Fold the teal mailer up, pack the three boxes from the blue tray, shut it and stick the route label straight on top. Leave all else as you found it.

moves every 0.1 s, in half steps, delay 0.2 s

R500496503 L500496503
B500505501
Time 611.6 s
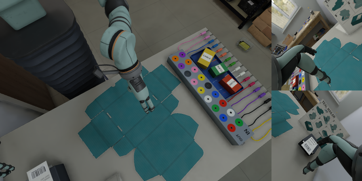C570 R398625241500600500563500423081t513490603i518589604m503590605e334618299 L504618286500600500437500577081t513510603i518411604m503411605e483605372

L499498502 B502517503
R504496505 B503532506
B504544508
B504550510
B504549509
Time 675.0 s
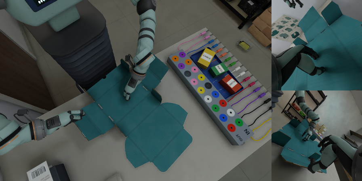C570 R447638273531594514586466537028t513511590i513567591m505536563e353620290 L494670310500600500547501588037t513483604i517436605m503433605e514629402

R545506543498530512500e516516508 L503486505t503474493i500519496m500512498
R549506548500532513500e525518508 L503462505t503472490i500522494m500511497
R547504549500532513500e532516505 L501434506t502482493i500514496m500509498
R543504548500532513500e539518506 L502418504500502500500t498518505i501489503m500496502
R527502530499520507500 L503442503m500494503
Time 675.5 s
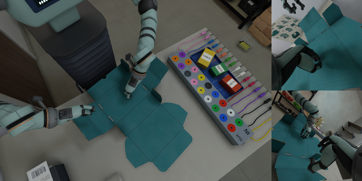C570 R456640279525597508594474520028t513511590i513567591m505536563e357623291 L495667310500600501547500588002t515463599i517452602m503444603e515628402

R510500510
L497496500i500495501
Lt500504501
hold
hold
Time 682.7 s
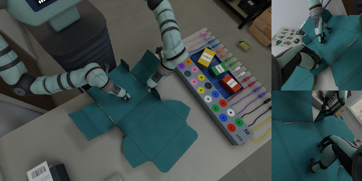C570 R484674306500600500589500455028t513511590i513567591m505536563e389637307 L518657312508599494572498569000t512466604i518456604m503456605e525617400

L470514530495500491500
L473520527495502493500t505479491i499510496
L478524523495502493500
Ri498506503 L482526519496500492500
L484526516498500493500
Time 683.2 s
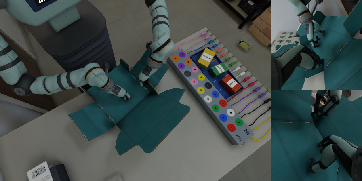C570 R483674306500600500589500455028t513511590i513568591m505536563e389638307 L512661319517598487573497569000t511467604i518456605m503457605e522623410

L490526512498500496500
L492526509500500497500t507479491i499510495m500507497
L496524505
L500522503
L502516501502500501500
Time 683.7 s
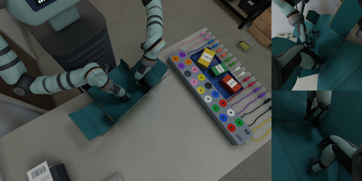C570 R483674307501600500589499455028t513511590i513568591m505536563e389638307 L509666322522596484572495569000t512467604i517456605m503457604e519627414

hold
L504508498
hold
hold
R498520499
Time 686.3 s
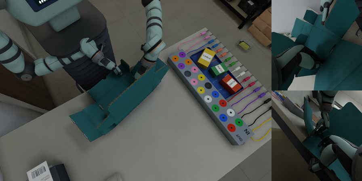C570 R478675338537590479568458440028t513511591i513568591m505536562e378647327 L509668322522596484572495569000t513466604i517456605m502457605e519627415

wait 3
R497498500
R494496501 Lt504479491i499511495
hold
R499498502
hold
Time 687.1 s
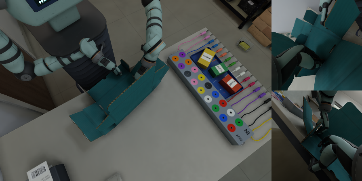C570 R477675338537590479568458440028t513511591i513568591m505536562e377647327 L509668322522596484572495569000t512466604i516456605m502456605e519627415

Rt501502500i500498500 Lt505477489i501513494m502508497
R500492500t501508500i500492500 Lt506470484i500518491m502510496
R498484499t502512500i501488501 Lt506469483i499518490m502511495
R497480500t501511500i501488500 Lt505469482m501510495
R496476502501500498500i501495500 Li497518490
R500474500503502497500t499495499i500499499e503498497
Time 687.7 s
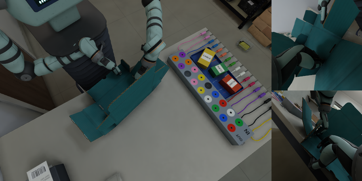C570 R477673338537590479568458440015t514519591i514558592m505536562e377647327 L510668321522596484572495569000t513466604i518456604m506457605e519627415

R501472498503502497500t500499498i501496497m500500499 L497506503i499517491
R504470495504500498500t500507496i502489494m500500497 L497508503
R506470492505500497500t501516494i503485492 L497510503
R509470489506500492500i502489494m500500497
R513472485509498492500t503517494i502490498m500500497
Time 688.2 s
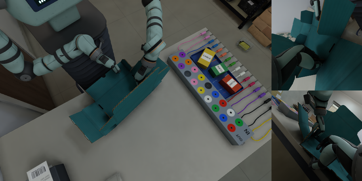C570 R478666337540590482567458438009t513520590i516547587m505536560e378646327 L510667321522596484572495569000t513466604i517457604m507457605e519627415

R514480483514498499500t502511497i500495502
R513488485518500507500t502498503i498511506m500500504
R513490487520500511500i497516507 Lt507468482m497511494
R513490487520498511500t501496502i497516506e519498492
R515492481525500510500t501499501i499506503e523496488
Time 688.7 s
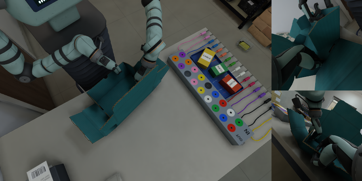C570 R481662333539592494568468434005t514524591i516548589m505536560e380646325 L509668321522596484572495569000t513466604i517457604m507457605e519627415

R519494477531500513500i500501500
R519496480531500513500t501502499i501498499
R516498484528500510500i500498499e524492484
R511500486522502508500t501504498e519488471 Lm497512493
R510502488516502506500e514490473
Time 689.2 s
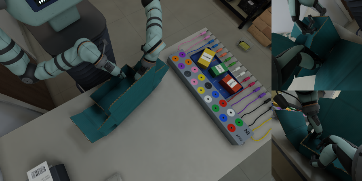C570 R485661330529594519570493429011t515521592i515554592m505536562e386645322 L510668321522596484572495569000t513466604i517457604m507457605e519627415

Rt501505498e508494484
R503500497503500503500t501506498 Lt508468482m499511494
R501500498502500501500
Rt500506498
hold
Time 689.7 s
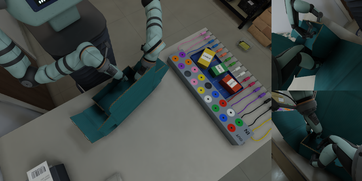C570 R486661328527593526570500428009t515524590i515554592m505536562e388643318 L510668322522596484572495569000t513466604i517456604m505457605e519627415

R498498499t500505499
hold
hold
R503500497
R505500494t500504500
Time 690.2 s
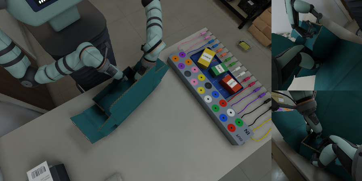C570 R486661328527593526570500428007t515525590i515554592m505536562e388643318 L510668322522596484572495569000t513466604i517456604m505457605e519627415

hold
hold
R501500498t501504499
hold
hold
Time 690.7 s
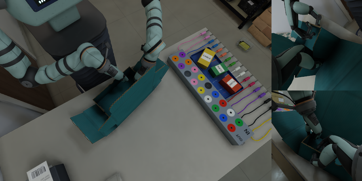C570 R487661328527593526570500429007t514525591i515554592m505536562e389643318 L510668322522596484572495569000t513466604i517456604m505457605e519627415

Rt501504498m500500501 L497506503489500488500
L495508506479500478500
L494508508476500475500
L495508506475500474500
L493510505476500472500e457532537
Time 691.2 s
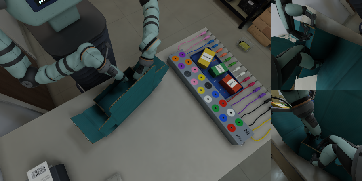C570 R487661328527593526570500429007t515525590i515554592m505537562e389643318 L509668322534590472572494570000t513466604i517456604m505457606e515631420

L493510505476500472500
Rt501503499 L495510506475500474500
L495512506476500475500
L496510505486500483500
Lt504470483
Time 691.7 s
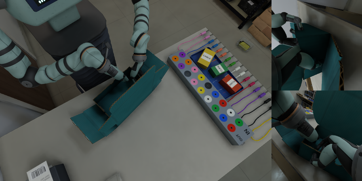C570 R487661328527593526570500429008t515525590i515554592m505537563e389643318 L509668322553571454570494571000t513466604i517456604m505457606e505638429

hold
hold
L499512504494502492500
L499514504490502490500
Rt500503499
hold
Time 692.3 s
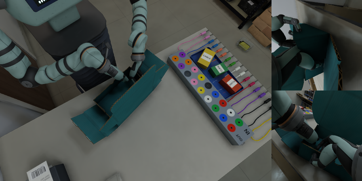C570 R487661328527593526570500429008t515525590i515554592m505537563e389643318 L509668322555570453570493571000t513466604i517456604m505457606e504638430

Rm500500499
hold
R499500502t499500499i499503500
R495496503t499500500i500503500
R489490507t499499500
R487474503i500501500
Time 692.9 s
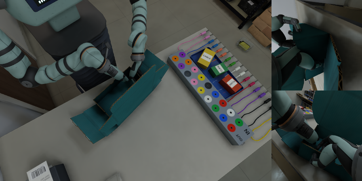C570 R486661328527593526570500428009t514525590i514556592m505537562e388643318 L509668322555570453570493571000t513466604i517456604m505457606e504638430

R487458497t500498501e503496487
R480460489495496503500e502490476
R474468484490490510500m500500501
R470470483488488511500t500499500
R468472482488488511500
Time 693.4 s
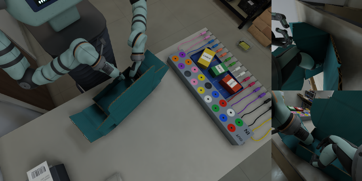C570 R481653326523594524572500431011t514523591i514557592m505537562e388642315 L508668322555570453570493571000t513466604i517456604m505457606e504638430

R470472480487488510500
R471472481487488510500
R470472483488488511500
R472474484488488511500
R483484489e500492484
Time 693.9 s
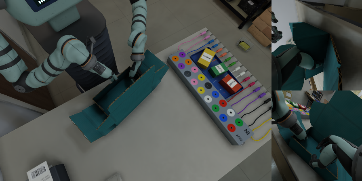C570 R472646320511598514580499440012t514522590i514557592m505537563e386640311 L508668322555570453570493571000t513466604i517456604m505457606e504638430

R495494496497498503500
hold
hold
hold
hold
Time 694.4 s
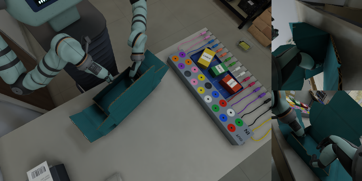C570 R470644318508599511582500443012t514522590i514557592m505537563e386639308 L508668322555570453570493571000t513466604i517456604m505457606e504638430

R502498504
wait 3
R500496503t500499501i500501502
Rt501494507i499508508m499501509
Rt500484513i500520513m499508526
Rt501473513i501526511m498532540
Rt499474507i502521505m499550533
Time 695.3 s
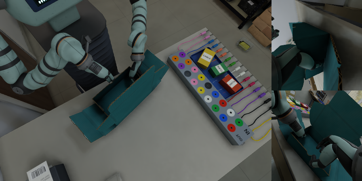C570 R470644318508599511582500443022t515517597i513565600m504537572e387639309 L508668322555570453570493571000t513466604i517456604m505457606e504638430

Ri502513500m499546518
Rt498491498i503506499
Rm500511499
hold
hold
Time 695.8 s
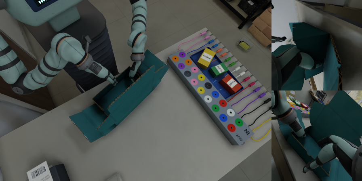C570 R470644318508599511582500443081t513490603i517589604m503588605e387639309 L508668322555570453570493571000t513466604i517456604m505457606e504638430

R483496470496488499500t500510501i500495501m500494500
R464494439491476498500t500516501i500489501m500488500
R458494429490474500500t500516501i500488501m500487501
R458494429490474500500t500513500i500488500m500487500
R458492429488474498500t500506500i500489500m500488500
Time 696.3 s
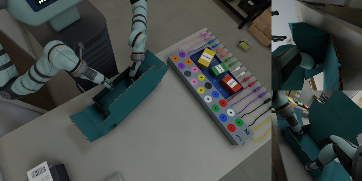C570 R464643308507599507589497455064t513503604i518579606m503580605e376634299 L508668322554570453570493571000t513466604i517456604m505457606e504638430

R459492430488474498500i501500500m500499500
R459494433490472500500t500512499i500495500m500498500
R461494437491474498500t500503500i500498500m500498500
R478496461494486498500t500501500m500495500
R495496488497496500500t500501500m500498500
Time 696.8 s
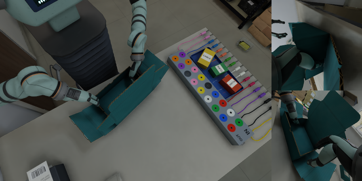C570 R452642288509600500598491480044t513514604i518570606m503571605e356622290 L508668322555569453570493571000t513466604i517456604m505457606e504638430

Rt500498500i500498500m500498500
hold
hold
hold
Re507520516
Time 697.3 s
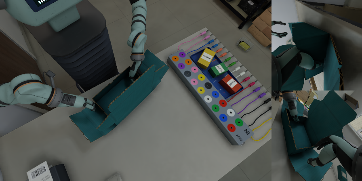C570 R452642286509600499598491481043t513512604i518568606m503568605e355620289 L508668322555569453570493571000t513466604i517456604m505457606e504638430

Re518546538
Re526560553
Re536560561
Re542556563
Re544550563
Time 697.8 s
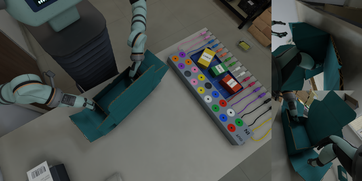C570 R451642286509600499598491482043t513512604i518568606m503568605e360632300 L508668322555569453570493571000t513466604i517456604m505457606e504638430

Re529530540
hold
hold
R498498496500498500500
R481498469498486499500
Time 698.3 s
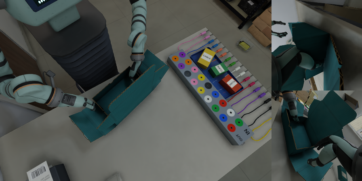C570 R452642286509600499598491481043t513512604i518568606m503568605e367639309 L508668322555569453570493571000t513466604i517456604m505457606e504638430

R463498441498474496500e465478474
R450498428499472492500e463480479
R445500426499476489500e463482485
R443502427500480487500e468484489
R448508431500482487500e479488493
